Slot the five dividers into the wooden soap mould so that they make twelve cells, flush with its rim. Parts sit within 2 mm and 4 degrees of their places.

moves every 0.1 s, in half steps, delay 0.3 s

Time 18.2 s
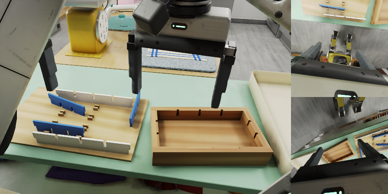C535 R513553323500600500404500528110e564532286 L448556338500600500596500472110e388534359

hold
B500500505
B500500517
B500500533
L498500500 B500500547
R498500502 B500500558
L498500500 B500500566
R498500500 B500500568
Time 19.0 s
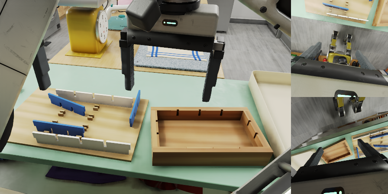C535 R508553329500600500402500520110e562532296 L442556337500600500598500480110e380534353

B500500566
B500500559
B500500549
B500500535
R502500500 L502500500 B500500519
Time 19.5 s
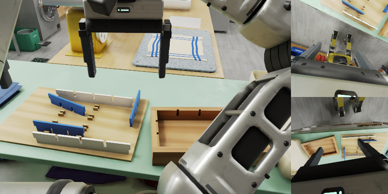C535 R491553342500600500400500495110e552532323 L425556334500600500600500505110e361534334

hold
R504500499
R502500500
hold
hold
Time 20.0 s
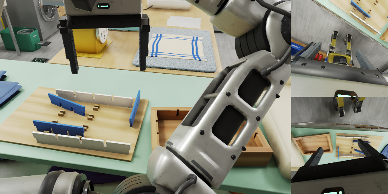C535 R486553345500600500401500488110e548532330 L421556332500600500599500512110e357534328

R500496500 L500496500
R500482500e500482500 L500482500e500482500
R500466500e500464500 L500466500e500464500
R500454500e500456500 L500454500e500456500
R500450500e498456500 L500450500e502456500
R500452500e498456500 L500452500e502456500
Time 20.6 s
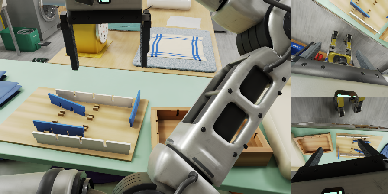C535 R486549345500600500401500488110e548528330 L421551332500600500599500512110e357530328

R500462500e502460500 L500462500e498460500
R500478500e504470499 L500478500e496472501
hold
hold
L500500500
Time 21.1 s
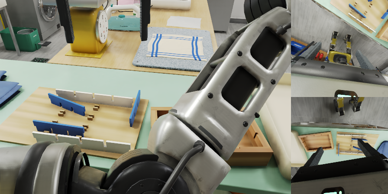C535 R486538344500600500401500488110e548517330 L421540332500600500599500512110e357519328

hold
hold
R497508507500506500500 L489500498500496500500e488496490
R495516515500512500493e500496498 L475500494500490500500e471492477
R490524526500520500500e499490494 L456500492500484500500e456488457
R486530533500526500489e495490495 L445500488500478500500e445486441
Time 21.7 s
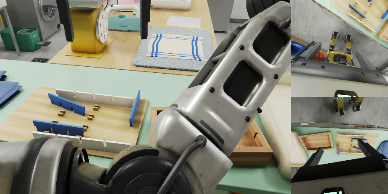C535 R486538345500600500401500489110e548517330 L421541332500600500599500512110e356519327

R485538539500532500500e491496504 L439500487500476500500e443486431
R483542544500536500494 L439498489500476500500e447490430
R482542546500536500500 L450498491500480500500e459492440
R482542546502536500493 L460500491500484500500e471496452
R484544546502536500500 L472500493500490500500e481502471
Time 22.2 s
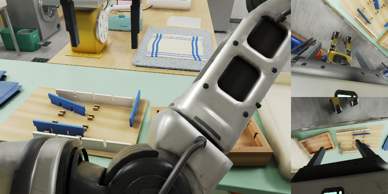C535 R483546353500600499401500513091e546515331 L407541329500600500595500530110e342516312

R484544546500536502494 L483500497500494500500e489504486
R484542546500536502500
R482542546500536500494 L498500500
R482542546502536500500
R484542546502536500494
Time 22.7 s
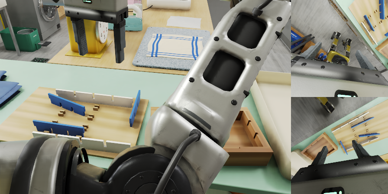C535 R478558366500600499411500546078e542517336 L399541327501600500592499540110e337516304

R484542546500536500500
R482544546500536500494
R482544544502536500500
R483544544502536500494e471506519
R484542546500536502500
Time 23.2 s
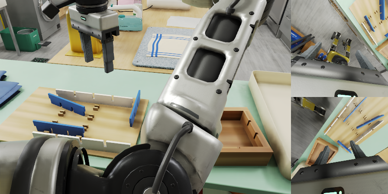C535 R474570378500600499432501573060e535520343 L399541327500600500592500540110e337516304

R482542546500536502494
R482544546502536500500
R484542546502536500494
R484542546500536500500
R482542544500536500494
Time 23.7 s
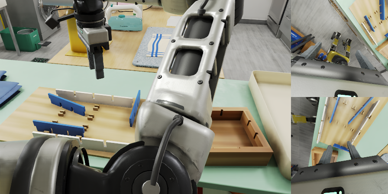C535 R469582391500600499461501592048e526523349 L399541327500600500592500540110e337516305

R482544544502536500500
R484544546502534500495
R484544546502532502500
R483544544500530502497
R485542539500524500500
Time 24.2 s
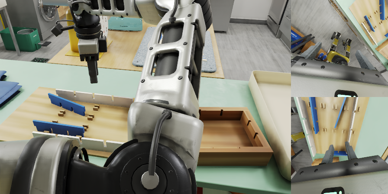C535 R464594403501600499495501600031e515531355 L399541327500600500592500540110e337516305

R486538533502518500500
R490530524502510500500
R495518515
R497508507
hold
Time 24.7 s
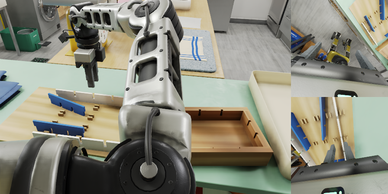C535 R460605414500600500517500598028e505539359 L399541328500600500592500540110e337516305

hold
R500512500
R498526498
R497540496
R497544496
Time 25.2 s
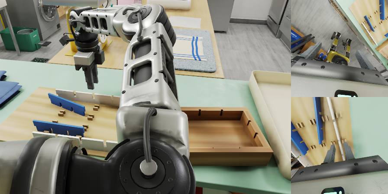C535 R459607415500600500518500598028e504541360 L399541327500600500592500540110e337516305

R497544496e492514503
R498540498
R500528500
R500518500
R500508500
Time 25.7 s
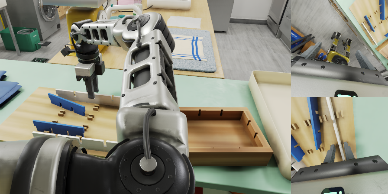C535 R459618414500600500518500598028e503545360 L399541327500600500592500540110e337516305

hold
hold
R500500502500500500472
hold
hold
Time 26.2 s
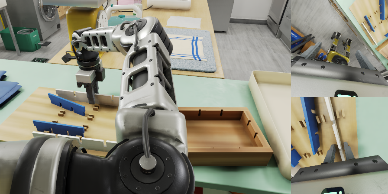C535 R459621414500600500518500598028e503547361 L399541327500600500592500540110e337516304

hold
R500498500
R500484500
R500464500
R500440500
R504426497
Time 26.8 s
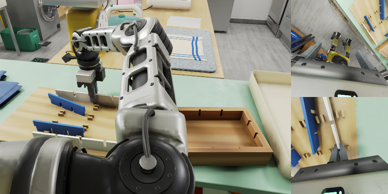C535 R459621414500600500518500598006e503546361 L399541327500600500592500540110e337516305

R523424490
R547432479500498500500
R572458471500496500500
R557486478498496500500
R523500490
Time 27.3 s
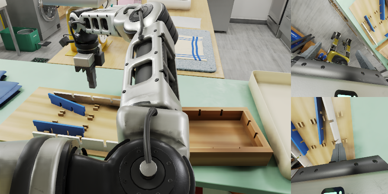C535 R462604413500600500518500598000e510536358 L399541327500600500592500540110e337516305

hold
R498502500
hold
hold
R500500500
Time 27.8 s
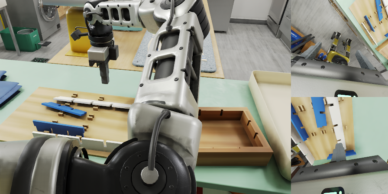C535 R471600409500600500515500599000e518533356 L399541328500600500592500540110e337516304

R498500500502500500522
R493504497506500499500
R489508496512500498500
R482512493520500496500
R476514490526502495500
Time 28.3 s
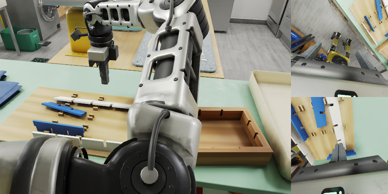C535 R471600409500600501516499599022e518533356 L399541327500600500592500540110e337516305

R474514490528502495500
R474516490526500495500
R474516489526500495500
R474516489526500497500e486490499
R474514489528500497500e486498502
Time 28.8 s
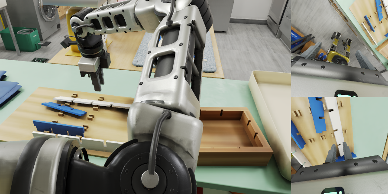C535 R465604407504598521516478596022e518528354 L399541327500600500592500540110e337516305

R474514489528502495500e478498504
R474514489526502495500
R476516490526500495500e472506505
R479518496526500497500e477520510
R482524501522500498500e476524512
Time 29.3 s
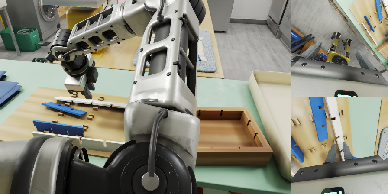C535 R458608404509589545515454588022e512527354 L399541327500600500592500540110e337516305

R490530510516500499500e478526512
R497534517512500498500e486534513
R501530518e498538513
R502520514504500499500e504530509
hold
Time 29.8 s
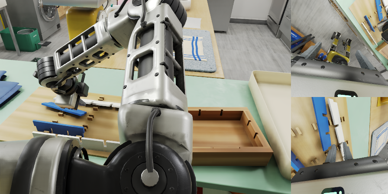C535 R453615404511578562514437577022e506533357 L399541327500600500592500540110e337516305

R500502502
R500500500
hold
R500502502
R504506509
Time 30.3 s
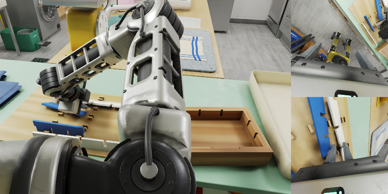C535 R454618407511576564513435575022e507537359 L399541327500600500592500540110e337516305

R505512517
R503514518
R502512512
R501508508
R501506506
hold
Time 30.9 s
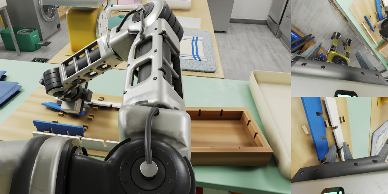C535 R454621410511576564513435575022e507539359 L399541328500600500592500540110e337516305

hold
R501502508
R502500510
R501496508
R501494504
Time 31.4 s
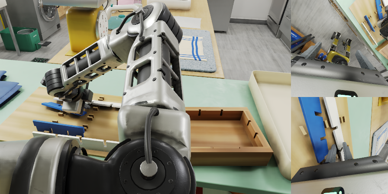C535 R455621411511576564513435575022e507540359 L399541327500600500592500540110e337516304

R501490504
R501490504496502501500
R501492504486502502500
R501496506476500504500
R501500508470500505500
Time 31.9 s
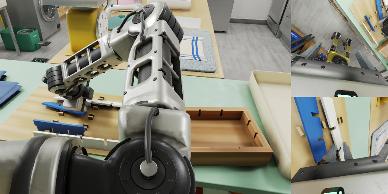C535 R455620413511577563514436576022e507539359 L399541327500600500592500540110e337516304

R502502510469500506500
R502504510469500506500
R502506510469500506500
R501506508469500506500
R501506508469500506500
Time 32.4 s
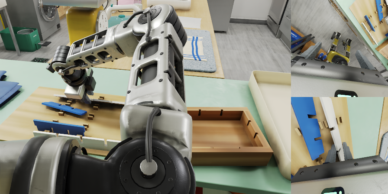C535 R455619415508591540517459590022e509542359 L399541327500600500592500540110e337516304

R501506508469498506500
R501508506469498506500
R501508504472500505500
R500506502478500504500
R500502500488500502500
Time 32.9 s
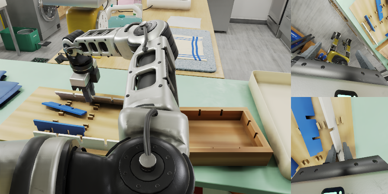C535 R456621417502599511518489598022e504550361 L399541327500600500592500540110e337516304

hold
hold
R500502502
hold
hold
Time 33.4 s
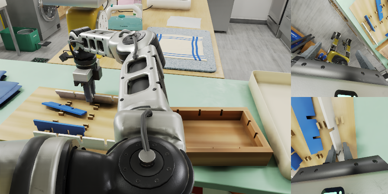C535 R456622417500600500518500598022e500553361 L399541327500600500592500540110e337516304

R500500500
R500500500500500500491
R500498502
R500498502500500500487
hold
hold
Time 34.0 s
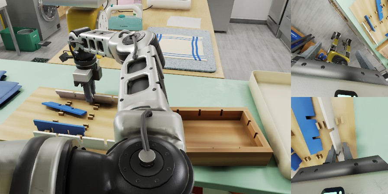C535 R456622417500600500518500598013e500553361 L399541327500600500592500540110e337516304

hold
R500496502
R500482502
R500462500
R502438498
R508422497
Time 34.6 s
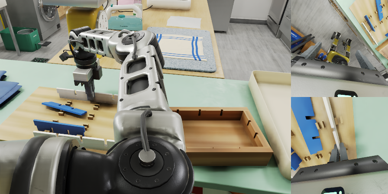C535 R456620417500600500518500598005e500553361 L399541328500600500592500540110e337516304

R526422487500498500500
R549434477
R575462466498496500500
R592488459498494500500e602476478
R600500456498494500500e606480467
